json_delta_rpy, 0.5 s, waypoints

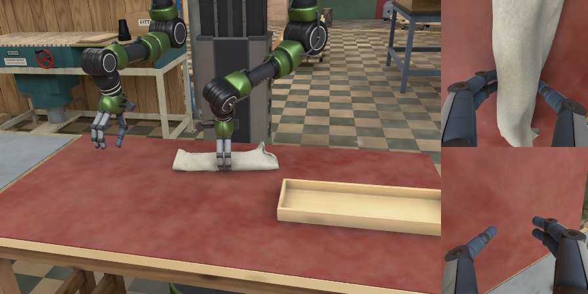R 339 -269 102, 35 -6 -94, 92 -16 35, 59, tips 0 -39 146, 12 38 146, -12 37 147. L 232 51 19, 3 0 -100, -98 -19 -3, 56, tips 0 40 145, 12 -33 147, -12 -32 147. Base. Camera 1288 367 559, -87 -27 -41, -28 96 -5

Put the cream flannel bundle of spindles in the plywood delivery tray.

{"right": {"position": {"x": 0.2, "y": 0.1, "z": 0.0}, "thumb": {"thumb_x": 0.0, "thumb_y": -0.3, "thumb_z": 0.0}, "index": {"index_x": 0.0, "index_y": 0.4, "index_z": 0.0}, "middle": {"middle_x": 0.0, "middle_y": 0.4, "middle_z": 0.0}}, "left": {"position": {"x": -0.3, "y": -0.1, "z": 21.7}, "rotation": {"roll": 0.1, "pitch": -0.2, "yaw": 0.0}, "grip": 0.32, "thumb": {"thumb_x": 0.0, "thumb_y": -16.2, "thumb_z": -2.0}, "index": {"index_x": 0.0, "index_y": 11.5, "index_z": -2.2}, "middle": {"middle_x": 0.0, "middle_y": 11.7, "middle_z": -2.1}}, "base": {"forward": 0.0, "left": 0.1, "turn_left": 0.0}}
